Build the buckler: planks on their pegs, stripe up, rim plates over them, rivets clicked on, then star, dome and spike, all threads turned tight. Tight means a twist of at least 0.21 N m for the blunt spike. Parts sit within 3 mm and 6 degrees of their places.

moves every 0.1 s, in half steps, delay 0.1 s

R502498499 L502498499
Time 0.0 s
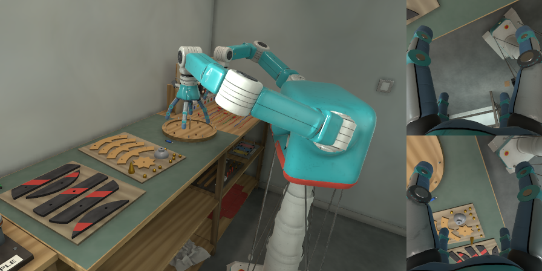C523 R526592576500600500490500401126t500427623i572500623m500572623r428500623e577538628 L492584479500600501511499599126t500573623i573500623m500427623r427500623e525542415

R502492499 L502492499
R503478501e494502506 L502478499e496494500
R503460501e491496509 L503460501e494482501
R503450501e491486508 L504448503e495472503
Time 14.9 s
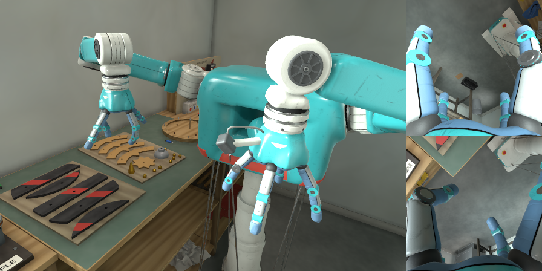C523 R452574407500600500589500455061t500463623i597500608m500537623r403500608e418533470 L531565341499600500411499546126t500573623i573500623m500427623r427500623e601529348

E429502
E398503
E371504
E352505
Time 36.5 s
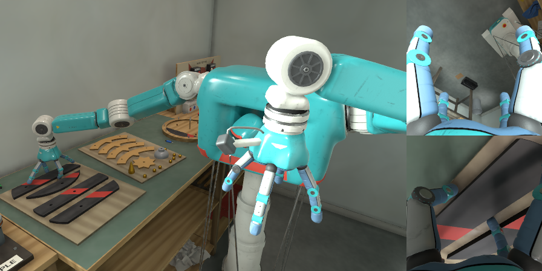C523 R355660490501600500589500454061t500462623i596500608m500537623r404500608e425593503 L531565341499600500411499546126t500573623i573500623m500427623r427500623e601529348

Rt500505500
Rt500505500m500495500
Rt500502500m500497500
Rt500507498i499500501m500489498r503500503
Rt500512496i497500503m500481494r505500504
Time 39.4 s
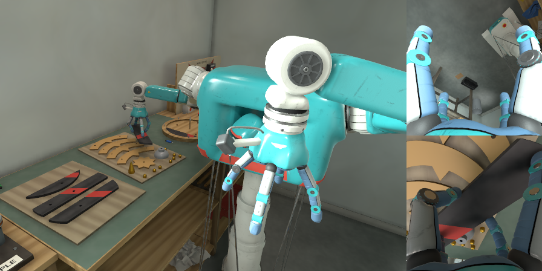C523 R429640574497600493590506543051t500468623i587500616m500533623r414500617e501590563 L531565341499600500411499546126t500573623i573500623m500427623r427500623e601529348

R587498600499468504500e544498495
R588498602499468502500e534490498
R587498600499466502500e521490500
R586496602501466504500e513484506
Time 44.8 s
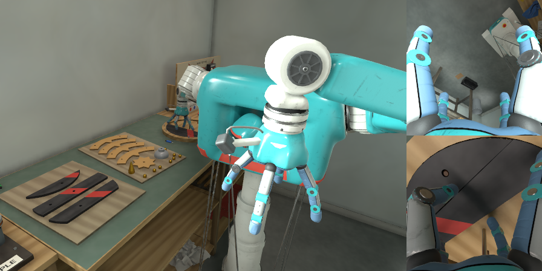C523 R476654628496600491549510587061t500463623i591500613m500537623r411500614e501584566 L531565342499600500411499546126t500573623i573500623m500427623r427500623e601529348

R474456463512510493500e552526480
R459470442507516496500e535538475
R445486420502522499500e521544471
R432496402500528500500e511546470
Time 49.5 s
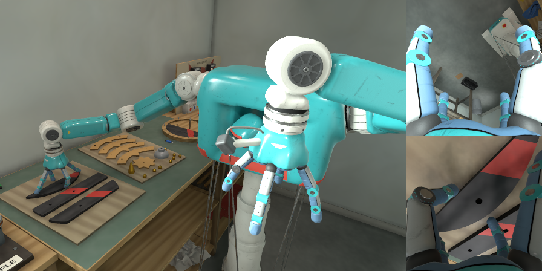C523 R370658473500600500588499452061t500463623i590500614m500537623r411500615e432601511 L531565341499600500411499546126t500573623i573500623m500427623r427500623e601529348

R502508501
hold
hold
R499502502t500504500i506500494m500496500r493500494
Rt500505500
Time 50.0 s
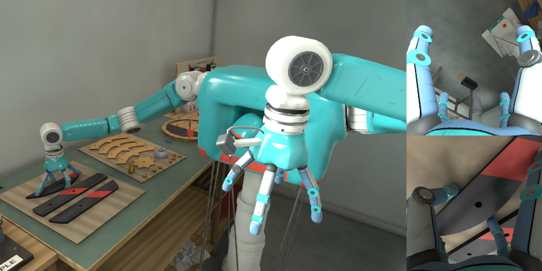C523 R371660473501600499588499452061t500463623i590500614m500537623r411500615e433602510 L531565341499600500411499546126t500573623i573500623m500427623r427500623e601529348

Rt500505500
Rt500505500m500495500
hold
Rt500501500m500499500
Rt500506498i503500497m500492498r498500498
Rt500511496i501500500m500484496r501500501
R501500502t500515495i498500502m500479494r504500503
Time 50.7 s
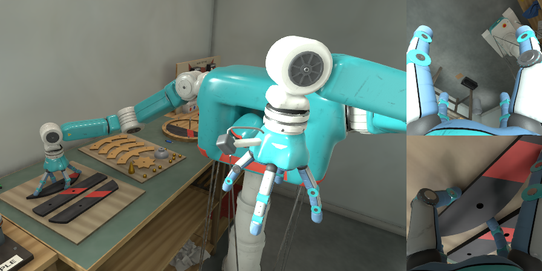C523 R371660473500600499588499452053t500469623i592500612m500535623r407500611e432602510 L531565341499600500411499546126t500573623i573500623m500427623r427500623e601529348

R501488502i496500503r505500504
R499470502i495500504m500479494r505500504
R500440500i495500504r506500504
R502420501i495500503r504500503
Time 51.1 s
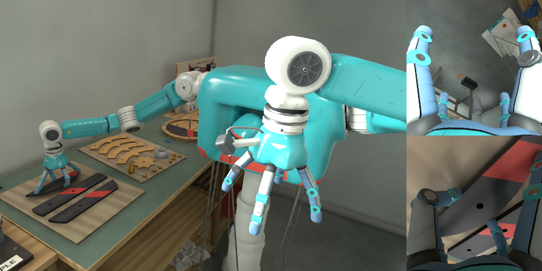C523 R370656473501600500588499452051t500469623i589500614m500534622r411500615e432601511 L531565341499600500411499546126t500573623i573500623m500427623r427500623e601529348

R502422501502500501500
R502432501r504500502
R500448500i494500504r503500502
R500462500e490476512
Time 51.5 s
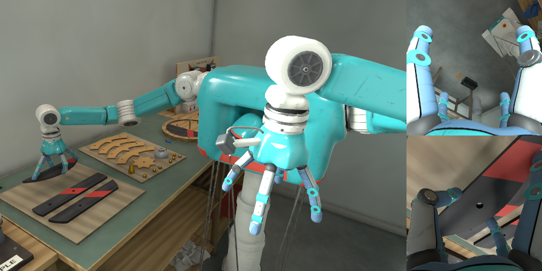C523 R371641473500600501588500452051t500469623i588500615m500534623r413500616e430596514 L531565341499600500411499546126t500573623i573500623m500427623r427500623e601529348

R500478500r505500503e493480510
hold
hold
hold
hold
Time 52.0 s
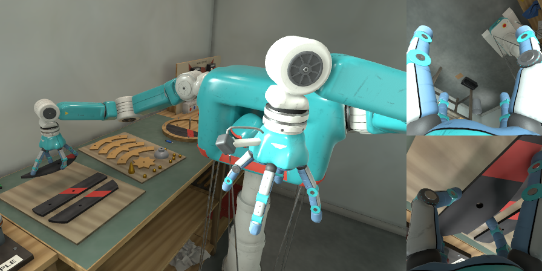C523 R370637473500600501588500452051t500469623i587500616m500534623r413500616e428592515 L531565341499600500411499546126t500573623i573500623m500427623r427500623e601529348

Rr506500504 B499500500
B492500500
B478500500
Rr505500503 B464500500
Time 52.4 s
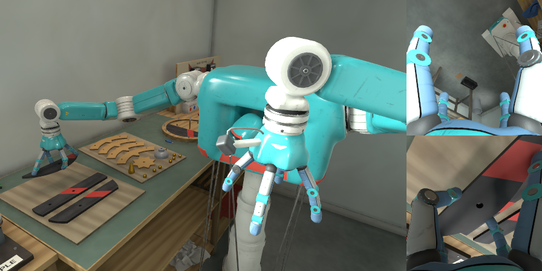C523 R371638474500600501588500452051t500469623i587500616m500534623r413500616e429592516 L532566343500600500411499546126t500573623i573500623m500427623r427500623e602529350

B453500500
B446500500
B443500500
B446500500
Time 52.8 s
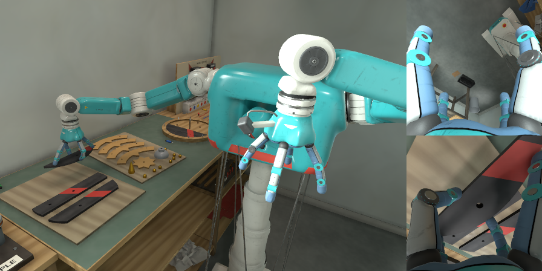C523 R381637494500600500588500452051t500469623i587500616m500534623r414500616e438592534 L542565363499600500411499546126t500573623i573500623m500427623r427500623e611529367

B453500500
B465500500
B479500500
hold
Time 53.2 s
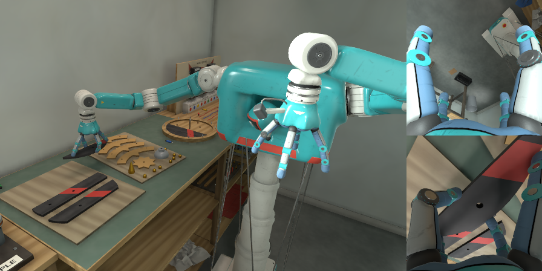C523 R390637510500600500588500452051t500469623i587500616m500534623r414500616e446592551 L550565379499600500411499546126t500573623i573500623m500427623r427500623e620529384

hold
R501498498
hold
hold
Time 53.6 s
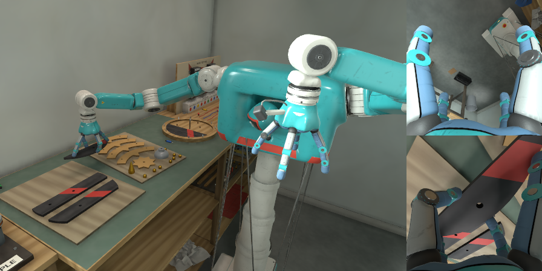C523 R390637510500600501588500452051t500469623i587500616m500534623r414500616e447592553 L550566379499600500411499546126t500573623i573500623m500427623r427500623e621529386

hold
hold
R505488506500498500500
R510478514500496500500e501484523
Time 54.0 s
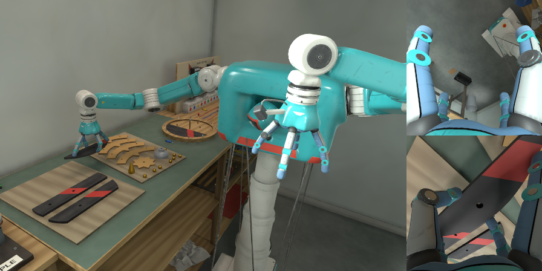C523 R390637510500600501588500452051t500469623i587500616m500534623r414500616e447592553 L550566379499600500411499546126t500573623i573500623m500427623r427500623e621529386

R522482530500492500500e509476547
R536492547500486500500
R554498571501480498500
R567498588501474498500
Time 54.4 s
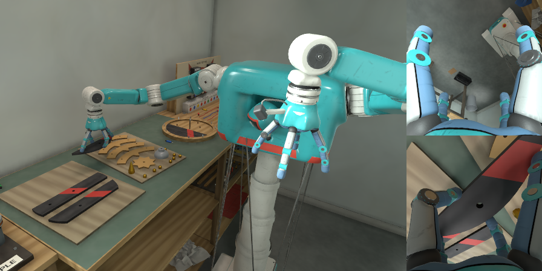C523 R396635518500600501591500460051t500469623i587500616m500534623r414500616e450589562 L550565379499600500411499546126t500573623i573500623m500427623r427500623e621529386

R576498599501470498500e571496595
R582498602503470497500e581496592
R579498604503470497500
R579498604503468497500
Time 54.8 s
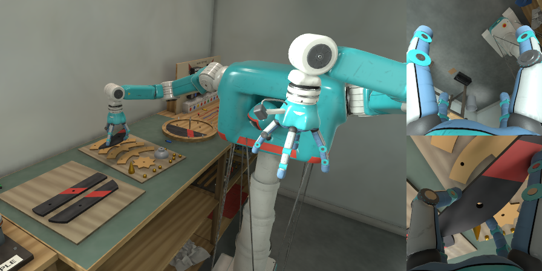C523 R412635539501600502598500480051t500469623i587500616m500534623r414500616e464588582 L550565379499600500411499546126t500573623i573500623m500427623r427500623e620529386

R580498606503468497500
R579498604501470496500e603488559
R578498606501470496500e608490550
R579500604503470497500e609484542
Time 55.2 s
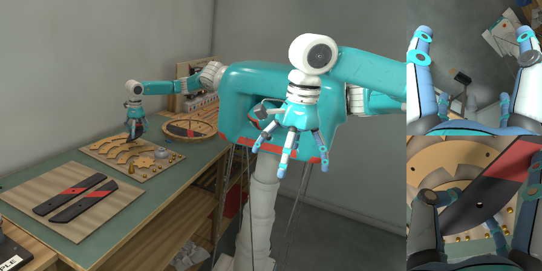C523 R429634562502600503600498503051t500469623i587500616m500534623r414500616e486584597 L550565379499600500411499546126t500573623i573500623m500427623r427500623e620529386

R580498606503470497500e612490530
R577496603501470496500e613508514
R577498605501468496500e609520500
R578500606501468496500e604522490
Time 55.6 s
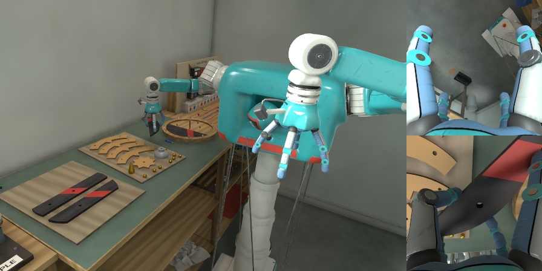C523 R446634584503600505597496525051t500469623i587500616m500534623r414500616e510583604 L550565379499600500411499546126t500573623i573500623m500427623r427500623e621529386

R577498603503468497500e593520483
R578498606503468497500e584518478
R578498606501468496500e574514477
R577498603501470496500e561512477
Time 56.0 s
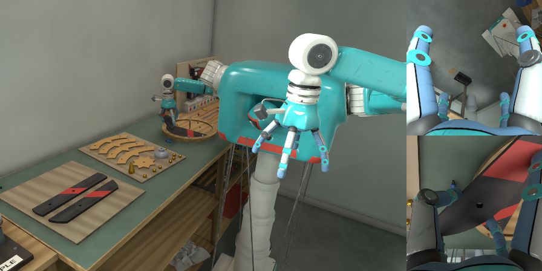C523 R463635607503600507588494547051t500469623i587500616m500534623r414500616e531587601 L550565379499600500411499546126t500573623i573500623m500427623r427500623e621529386

R577498603502470494500e548510479
R578498606502468494500e537512480
R578496606501468496500e526512483
R578498606501468496500e519508487
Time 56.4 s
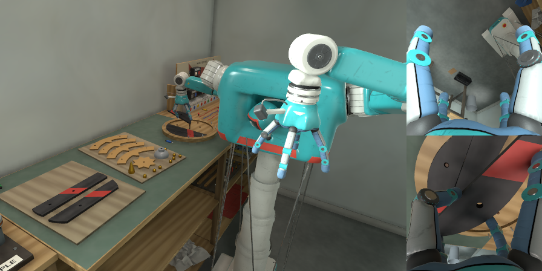C523 R480635630505600508575491565051t500469623i587500616m500534623r414500616e542589596 L550565379499600500411499546126t500573623i573500623m500427623r427500623e621529386

R576498601501468496500e509498497
R574498598504470495500e501496502
R567504589504474495500e494494506
R552516575501478496500e484502505
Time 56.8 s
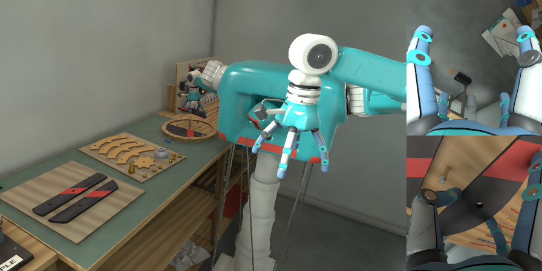C523 R497635651506599510559489580051t500469623i587500616m500534623r414500616e544590595 L550565379499600500411499546126t500573623i573500623m500427623r427500623e621529386

R535540550501484498500e481514500
R520560529501490498500e485520495
R509554513
R501538504
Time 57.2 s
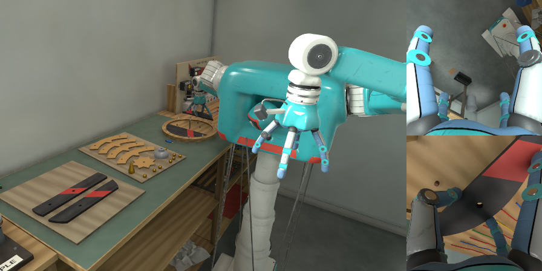C523 R504645661506599510550488585051t500469623i587500616m500534623r414500616e541592595 L550565379499600500411499546126t500573623i573500623m500427623r427500623e621529386

R500518500
hold
hold
hold
R500500500
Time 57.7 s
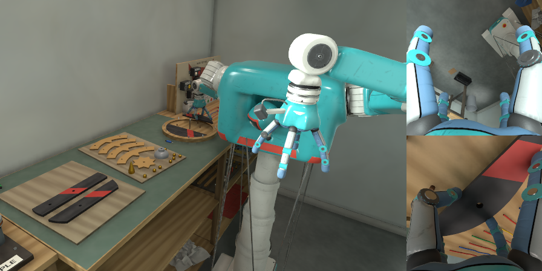C523 R504648661506599511550488586051t500469623i587500616m500534623r414500616e540593595 L550565379499600500411499546126t500573623i573500623m500427623r427500623e621529386

R500504500
R499508502500498500500
R499508502
R499508502
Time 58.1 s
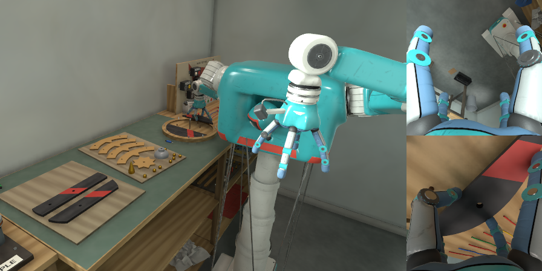C523 R504650661506599511550488586051t500469623i587500616m500534623r414500616e539593595 L550565379499600500411499546126t500573623i573500623m500427623r427500623e621529386

R499510502
R499510502
R499510502
R500508500
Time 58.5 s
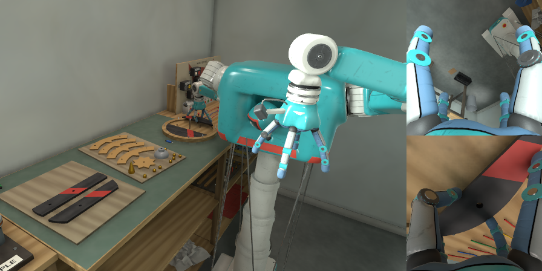C523 R504653661506599511550488586051t500469623i587500616m500534623r414500616e538594595 L550565379499600500411499546126t500573623i573500623m500427623r427500623e621529386

R500508500
R500510500
R499510502
R499508502
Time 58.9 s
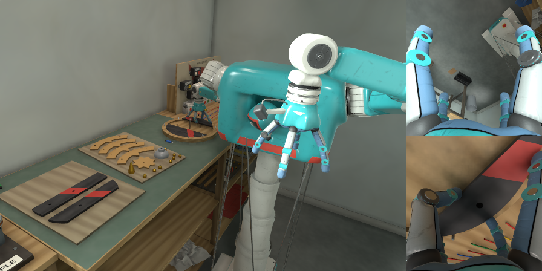C523 R504655661506599511550488586051t500469623i587500616m500534623r414500616e538595595 L550565379499600500411499546126t500573623i573500623m500427623r427500623e621529386

R500508500
R501508498
hold
R500500500
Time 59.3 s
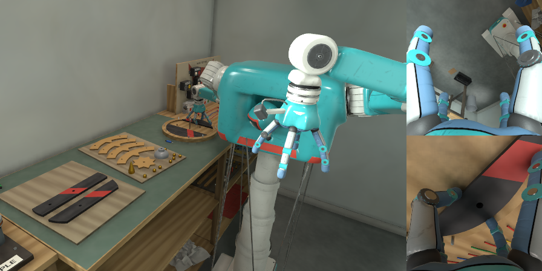C523 R504657661506599511550488586051t500469623i587500616m500534623r414500616e537595594 L550565379499600500411499546126t500573623i573500623m500427623r427500623e621529386

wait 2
Rt500507498i498500502m500489497r503500502
Rt500499500i500500501m500499500r500500501
Rt500499500m500501500
Rt500498500i501500499m500503500
Rt500497500i501500500m500503500r503500502
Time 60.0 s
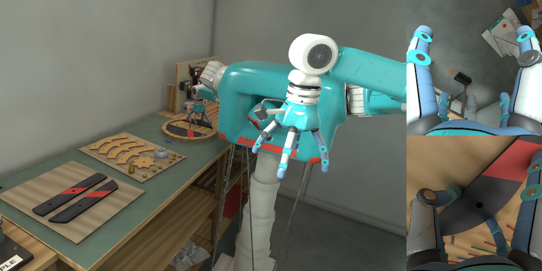C523 R504657661506599511550487586054t500467623i587500616m500535623r413500616e537595594 L550565379499600500411499546126t500573623i573500623m500427623r427500623e621529386

Rr503500502
Rm500503500r499500499
Rr499500499
R500490500498500501500
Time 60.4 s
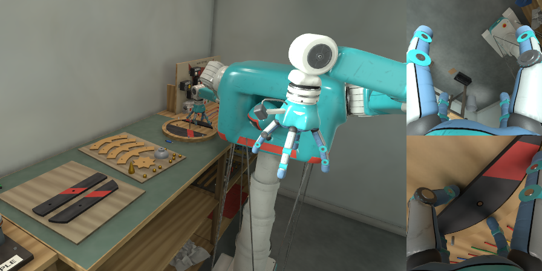C523 R504657661506599511550487586059t500465623i587500616m500537623r417500619e537595594 L550565379499600500411499546126t500573623i573500623m500427623r427500623e621529386

R500476500495500503500r497500498e497496503
R499454498493500504500t500498500i504500497m500499500
R494428492490502505500r491500494
R482420471488508507500i508500493r491500494
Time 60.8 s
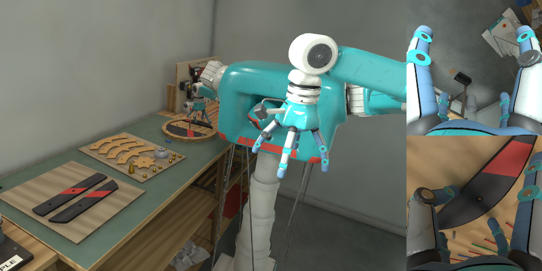C523 R504652661504600507550491586061t500464623i586500617m500539623r418500619e537594595 L550565379499600500411499546126t500573623i573500623m500427623r427500623e621529386

R466432441488514507500r488500491e517502493
R451456416493518504500r492500493e515526479
R441480400498520501500e509540471
R433494392498522501500i505500496e497548468
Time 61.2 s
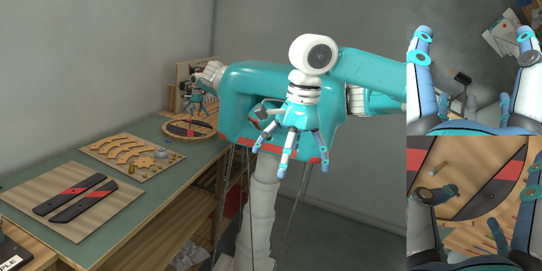C523 R497639650500600500558500582062t500463623i590500614m500538623r408500612e541594594 L550565379499600500411499546126t500573623i573500623m500427623r427500623e621529386

R432498387498524501500r498500498e487550467
R430498387500526500500i505500496r496500496e482544471
R431498385500526500500e487522488
R431498385498526501500i502500498e487506502
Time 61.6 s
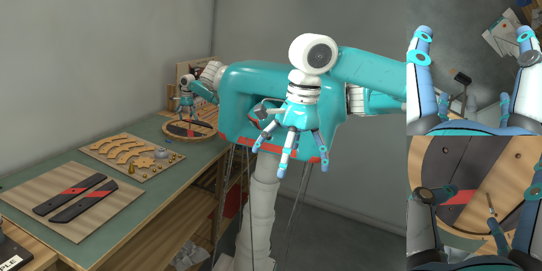C523 R482638626500600500571500570062t500463623i594500611m500538623r409500613e539603587 L550565379499600500411499546126t500573623i573500623m500427623r427500623e621529386

R430498387498526501500e478500510
R428498386498526499500e466494517
R431498385498524499500i502500498e454492519
R433498385499524502500i503500497e442488524
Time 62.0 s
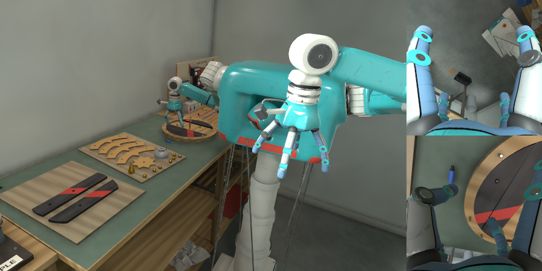C523 R466638601500600500583500556062t500463623i594500611m500538623r408500612e534604589 L550565379499600500411499546126t500573623i573500623m500427623r427500623e621529386

R431498385499526502500e428490524
R433498390498526499500e415484524
R437498393498524499500e406480519
R442498394498524501500e404478512
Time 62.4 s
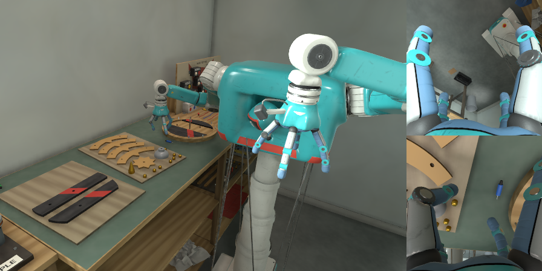C523 R452638576500600500591500541062t500463623i594500610m500538623r408500612e519601594 L550565379499600500411499546126t500573623i573500623m500427623r427500623e621529386

R448498396499524502500e402474506
R454498396500522500500e399474496
R459498393498522499500e396476485
R459498387498524501500e391474475
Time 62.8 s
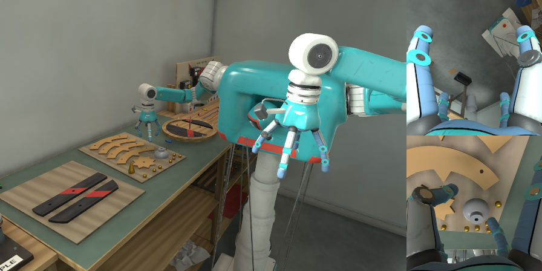C523 R440638553500600500597500525062t500463623i594500610m500538623r408500612e497596595 L550565379499600500411499546126t500573623i573500623m500427623r427500623e621529386

R460496379499524502500e380466461
R461496375500526500500e384482441
R459496374498526499500e389486424
R459496374498526499500e401494413
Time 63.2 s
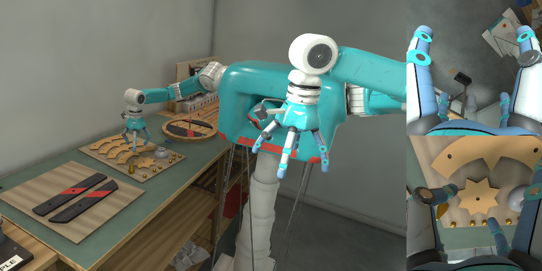C523 R431638527500600500600500508062t500463623i594500610m500538623r408500612e472590586 L550565379499600500411499546126t500573623i573500623m500427623r427500623e621529386

R459496374499526502500e416510399
R458496376499526502500
R459496374498524501500e434504388
R459496374498524499500e443498384
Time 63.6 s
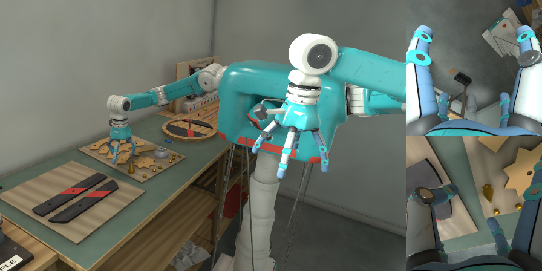C523 R422638500500600500599500489062t500463623i594500610m500538623r408500612e453591565 L550565379499600500411499546126t500573623i573500623m500427623r427500623e621529386

R459496374498526499500e459510374
R459496374498526501500
R458496372498524501500
R461494381499522502500
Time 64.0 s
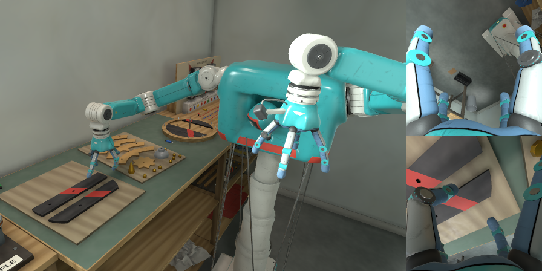C523 R413638472501600500595499470062t500463623i594500610m500538623r408500612e443592538 L550565379499600500411499546126t500573623i573500623m500427623r427500623e621529386

R466496393499520502500
R474508415498516501500
R481528440498512501500
R487540467499508502500
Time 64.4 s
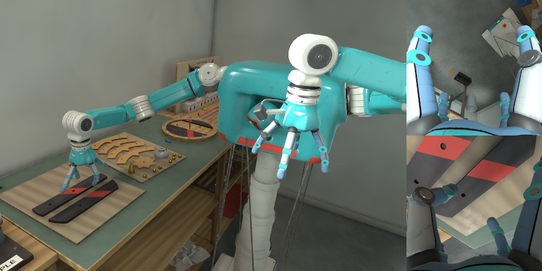C523 R406638449501600500590499457062t500463623i594500610m500538623r408500612e442590512 L550565379499600500411499546126t500573623i573500623m500427623r427500623e621529386

R493540488
R500526500
R501510502
hold
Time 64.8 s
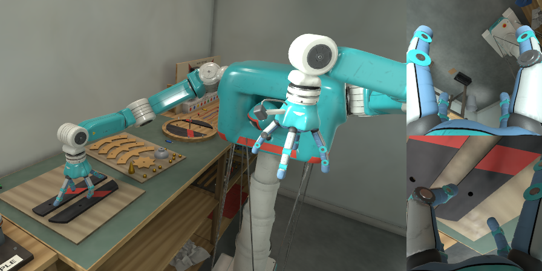C523 R404647444500600500589500454062t500463623i594500610m500538623r408500612e444592505 L550565379499600500411499546126t500573623i573500623m500427623r427500623e621529386

hold
hold
R501506502
R501518502
R501530502
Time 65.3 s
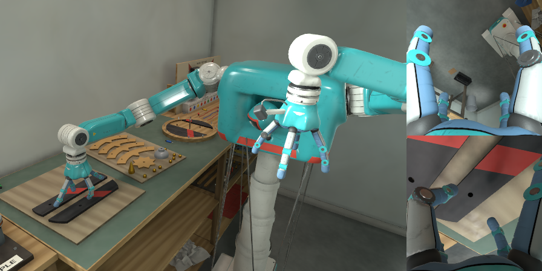C523 R404647444500600500589500454062t500463623i594500610m500538623r408500612e445592505 L550565379499600500411499546126t500573623i573500623m500427623r427500623e621529386

R499536502
R499536502498500499500
R499532502
R501526502
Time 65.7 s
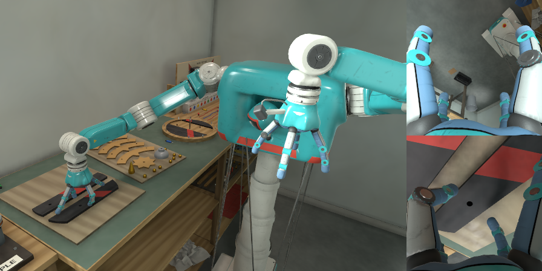C523 R404655444500600499589499454062t500463623i594500610m500538623r408500612e446594504 L550565379499600500411499546126t500573623i573500623m500427623r427500623e621529386

R501516502
R501506502
hold
hold
